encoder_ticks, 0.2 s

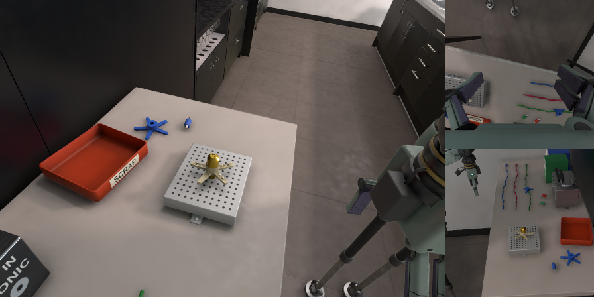R joints -103 108 50 118 -128 -113 -29, 467 201 216, 0 0 -100, 0 100 0, 120. Torso joints 606. Base. Camera 673 352 511, -4 -74 -67, -100 -3 9
871,3278,2616,3387,597,758,1717,120,606,0,0,2048

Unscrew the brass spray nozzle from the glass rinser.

873,3278,2617,3387,597,758,1718,120,606,38,-5,2047
